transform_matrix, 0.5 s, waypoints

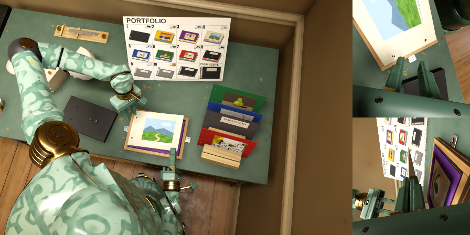R 321 126 868, 61 79 -4, 16 -17 -97, 1. L 263 336 918, -17 -29 -94, -97 -12 21, 24. Base. Camera 212 -58 2019, 17 24 -96, 82 -58 0
right matrix: 0.776 0.158 0.610 0.321 -0.588 -0.169 0.791 0.126 0.228 -0.973 -0.038 0.868; gripper: 0.001
left matrix: 0.172 -0.970 -0.170 0.263 -0.948 -0.117 -0.295 0.336 0.266 0.212 -0.940 0.918; gripper: 0.024
base: 0.000 0.000 0.000

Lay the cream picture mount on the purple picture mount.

right matrix: 0.777 0.158 0.610 0.321 -0.588 -0.167 0.792 0.126 0.227 -0.973 -0.037 0.856; gripper: 0.000
left matrix: 0.172 -0.970 -0.170 0.263 -0.948 -0.117 -0.295 0.335 0.266 0.212 -0.940 0.918
